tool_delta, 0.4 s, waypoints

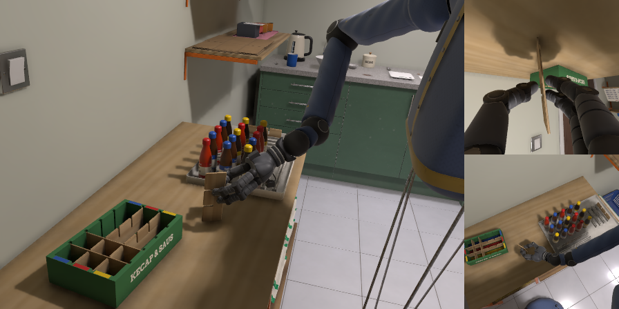R 3 563 1045, -81 51 -29, 31 -4 -95, 11, tips 0 -18 177, 15 16 178, -15 16 178. Base. Camera 663, 3 39 92, 100 -7 0

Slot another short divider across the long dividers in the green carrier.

R517500500499459497499t500500500i500500500m500500500 B500500500
